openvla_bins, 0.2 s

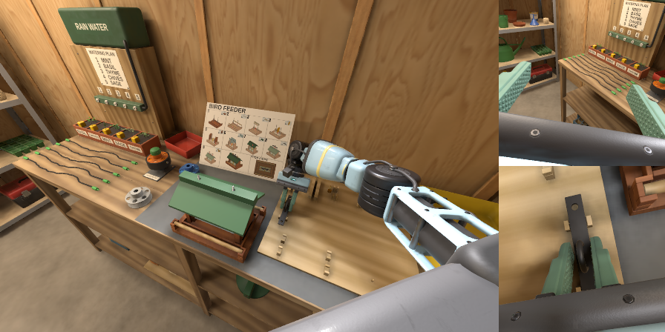R 136 149 707, -23 97 13, -92 -26 31, 21. L -609 114 108, -45 -48 75, 88 -14 45, 110. Base. Head -16 38. Camera 592, 0 -79 -62

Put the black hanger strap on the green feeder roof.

128 128 128 128 128 128 0 128 128 128 128 128 128 255 128 128 128 128 128
